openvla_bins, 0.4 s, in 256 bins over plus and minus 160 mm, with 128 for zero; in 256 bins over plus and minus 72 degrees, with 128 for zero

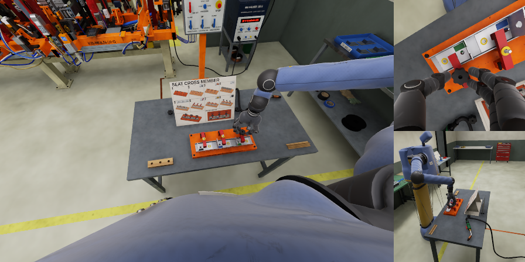R 283 2 868, 0 53 85, -93 -32 20, 36, tips 0 -30 176, 15 29 178, -15 29 178. Base. Head -8 58. Camera 843, 0 -53 -85

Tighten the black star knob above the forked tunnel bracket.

128 126 129 128 89 66 63 128 128 128 128 129 128 128 128 128 128 128 128 128 128
